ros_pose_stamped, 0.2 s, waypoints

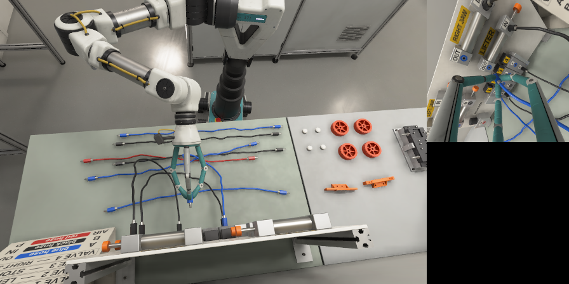R 694 -158 233, 88 12 -46, -46 -6 -89, 8, tips 0 -11 196, 7 5 199, -8 6 198. Base. Camera 797 -125 904, -38 3 -93, -6 100 6
pose: {position: {x: 0.6936, y: -0.1584, z: 0.2326}, orientation: {x: -0.642, y: 0.565, z: -0.339, w: 0.391}}
gripper: {position: 0.0075}
thumb: {thumb_x: 0.0000, thumb_y: -0.0112, thumb_z: 0.1961}
index: {index_x: 0.0075, index_y: 0.0054, index_z: 0.1985}
middle: {middle_x: -0.0081, middle_y: 0.0059, middle_z: 0.1984}
base: {forward: 0.0000, left: 0.0000, turn_left: 0.000}

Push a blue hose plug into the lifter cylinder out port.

pose: {position: {x: 0.7280, y: -0.1486, z: 0.2208}, orientation: {x: -0.644, y: 0.552, z: -0.344, w: 0.404}}
gripper: {position: 0.0583}
thumb: {thumb_x: 0.0000, thumb_y: 0.0130, thumb_z: 0.1869}
index: {index_x: -0.0435, index_y: -0.0175, index_z: 0.1636}
middle: {middle_x: 0.0427, middle_y: -0.0172, middle_z: 0.1654}
base: {forward: 0.0000, left: -0.0004, turn_left: 0.000}
